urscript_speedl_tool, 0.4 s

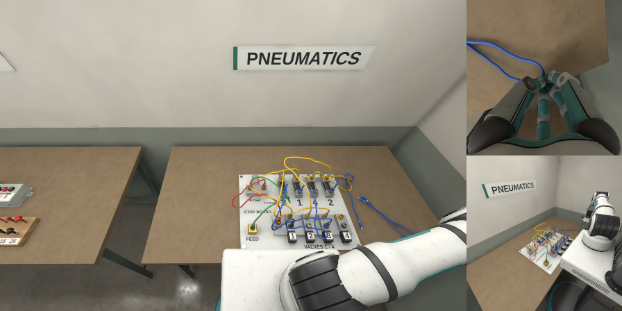R 862 875 230, 0 100 0, 16 0 -99, 0, tips 0 -5 147, 11 -3 147, 4 6 149, -6 6 150, -10 -5 151. Base. Camera 934, 0 77 64, 100 0 0

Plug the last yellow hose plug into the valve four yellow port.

speedl(in_tool([-0.096, -0.190, -0.135, 0.01, -0.01, -0.02]), a=5)
rq_move(201)
set_thumb([0.000, -0.061, 0.016])
set_index([0.060, -0.020, 0.025])
set_middle([0.042, 0.058, 0.023])
set_ring([-0.045, 0.063, 0.020])
set_little([-0.075, -0.023, 0.020])
set_base([0.000, 0.000, 0.002])
